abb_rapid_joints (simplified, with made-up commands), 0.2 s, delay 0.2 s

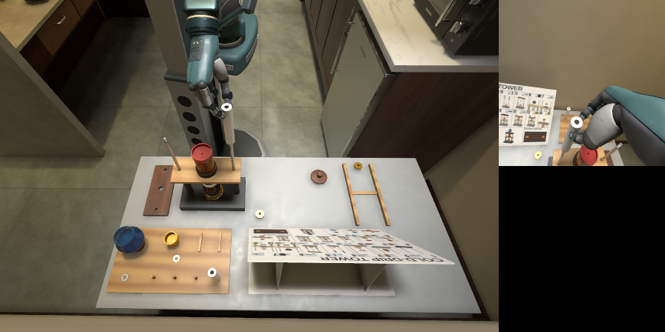R joints 77 -5 123 19 36, 200 -465 422, 39 -11 -92, -26 -97 0, 7, tips 15 31 124, 16 61 125, 7 45 62. Torso joints 637. Base. Camera 336 -812 787, -12 52 -85, 97 22 -1
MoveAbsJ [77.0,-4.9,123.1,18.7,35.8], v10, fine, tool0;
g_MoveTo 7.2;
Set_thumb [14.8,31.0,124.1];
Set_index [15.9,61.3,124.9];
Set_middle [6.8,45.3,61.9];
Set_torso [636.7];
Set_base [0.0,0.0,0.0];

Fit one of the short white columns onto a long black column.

MoveAbsJ [77.0,-3.7,124.7,15.8,35.8], v80, fine, tool0;
g_MoveTo 0.0;
Set_thumb [15.8,41.0,121.2];
Set_index [16.9,52.3,121.9];
Set_middle [6.9,45.3,62.9];
